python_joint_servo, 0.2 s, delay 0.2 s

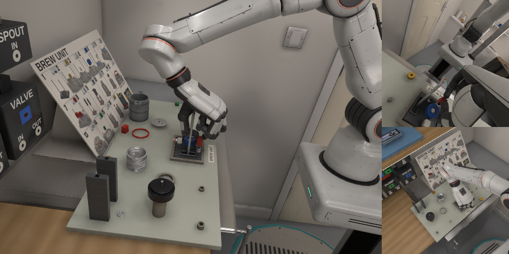R joints -9 32 88 -39 121 141, 517 61 920, -1 0 -100, -99 -10 1, 1, tips 24 49 155, 26 80 157, 9 64 89, -14 60 80, -31 60 72. Torso joints 478. Base. Camera 497 716 1342, 7 -86 -51, -98 -15 12
arm.servo_j([-0.160, 0.551, 1.532, -0.686, 2.111, 2.465])
arm.gripper.move(0.001)
arm.move_thumb(0.024, 0.049, 0.155)
arm.move_index(0.026, 0.080, 0.157)
arm.move_middle(0.009, 0.064, 0.089)
arm.move_ring(-0.014, 0.060, 0.080)
arm.move_little(-0.031, 0.060, 0.072)
torso.move(0.478)
base.move(0.000, 0.000, 0.000)

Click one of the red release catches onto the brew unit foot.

arm.servo_j([-0.162, 0.550, 1.540, -0.680, 2.100, 2.472])
arm.gripper.move(0.000)
arm.move_thumb(0.025, 0.056, 0.152)
arm.move_index(0.027, 0.074, 0.154)
arm.move_middle(0.009, 0.064, 0.090)
arm.move_ring(-0.015, 0.061, 0.080)
arm.move_little(-0.030, 0.059, 0.073)
